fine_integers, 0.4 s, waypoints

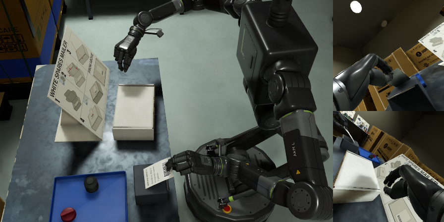R 529 -193 904, 27 42 -87, 48 72 50, 5, tips 15 37 124, 24 56 125, 6 57 126, -10 40 66, -22 39 60. L 390 304 897, 91 1 -42, -42 -1 -91, 0, tips 15 -41 123, 23 -52 125, 6 -52 125, -9 -40 63, -21 -39 57. Base. Camera 467 879 1852, -7 -65 -76, -99 10 0
52870,-19289,90390,8332,27826,7440,494,1462,3654,12383,2384,5627,12513,614,5667,12559,-978,4015,6619,-2158,3901,5980,39025,30374,89676,-15295,15126,-9652,0,1527,-4137,12344,2296,-5247,12479,585,-5165,12459,-944,-4023,6266,-2094,-3907,5657,0,0,0

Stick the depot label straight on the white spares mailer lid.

52846,-19296,90397,8334,27825,7448,508,1457,3630,12387,2390,5646,12519,616,5659,12561,-984,3966,6584,-2102,3984,5929,40754,27366,94499,-15245,15183,-9695,0,1721,-5594,11754,2189,-4552,12195,537,-4549,12123,-1040,-4019,5872,-2051,-3912,5320,-3,-1,1
